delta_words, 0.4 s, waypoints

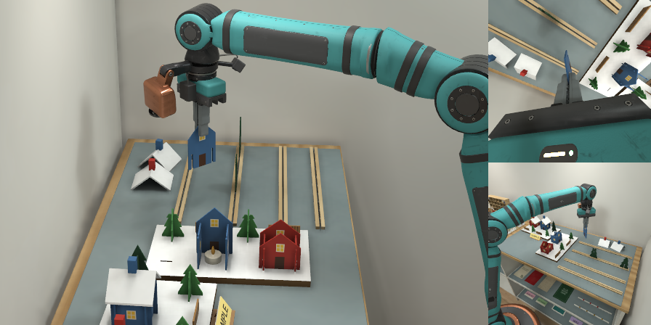R -78 688 1581, 0 100 0, 64 0 -77, 2. Base. Camera 893, 1 44 90, 100 -2 0

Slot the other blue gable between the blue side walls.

R right 20 up 20 near 157 cw 24 close 2 B500500500
